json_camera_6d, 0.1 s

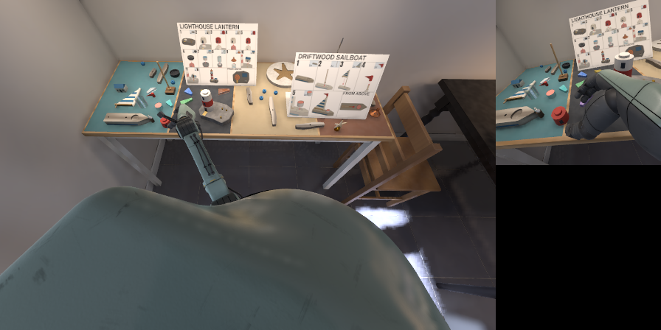R -359 -223 911, -69 11 71, 31 -85 44, 65, tips 19 14 149, 31 98 150, 8 98 150, -13 48 79. Base. Head 33 63. Camera 788, 0 -46 -89
{"arm": {"position": [-0.359, -0.223, 0.911], "rotation": [-0.650, -0.522, -0.553, 0.310, -0.845, 0.435], "gripper": 0.065, "thumb": [0.019, 0.014, 0.149], "index": [0.031, 0.098, 0.150], "middle": [0.008, 0.098, 0.150], "ring": [-0.013, 0.048, 0.079]}, "base": [0.000, 0.000, 0.000], "head": [0.575, 1.095]}

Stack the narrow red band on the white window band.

{"arm": {"position": [-0.382, -0.230, 0.933], "rotation": [-0.650, -0.523, -0.551, 0.310, -0.845, 0.435], "gripper": 0.060, "thumb": [0.019, 0.016, 0.149], "index": [0.031, 0.097, 0.150], "middle": [0.008, 0.097, 0.150], "ring": [-0.013, 0.048, 0.080]}, "base": [0.000, 0.000, 0.000], "head": [0.572, 1.095]}
